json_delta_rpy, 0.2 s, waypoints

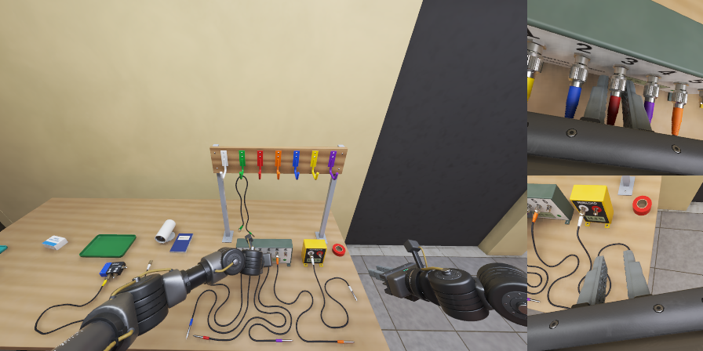R 491 -347 229, 67 23 -71, 33 -94 0, 22. L 653 9 52, 59 -15 -80, -2 -98 17, 18. Base. Head 0 31. Camera 140 0 787, 85 0 -52, 0 -100 0

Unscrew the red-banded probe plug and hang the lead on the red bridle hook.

{"right": {"position": {"x": 0.3, "y": -0.6, "z": 0.0}, "rotation": {"roll": -0.1, "pitch": -0.1, "yaw": 0.0}}, "left": {"position": {"x": 0.9, "y": 16.5, "z": 21.6}, "rotation": {"roll": -1.8, "pitch": 0.1, "yaw": -0.1}}, "base": {"forward": 0.0, "left": 0.0, "turn_left": -0.1}, "head": {"pan": -0.2, "tilt": 0.1}}
